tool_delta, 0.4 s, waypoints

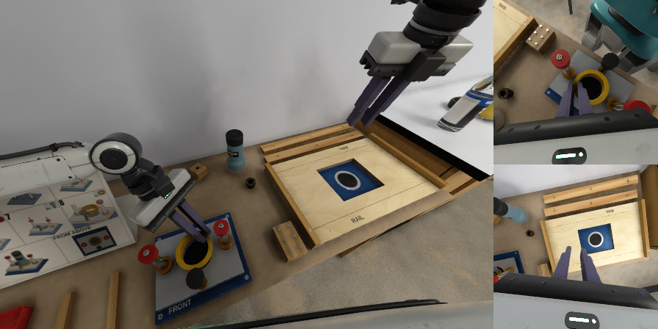R 269 212 345, -1 98 21, 100 0 1, 24. L -111 422 156, 42 89 -20, -43 0 -90, 10. Base. Head -6 47. Camera 512, 0 73 68, 100 0 0

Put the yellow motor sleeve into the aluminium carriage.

R500500500500500500500 L499501503500500500490 B500500500
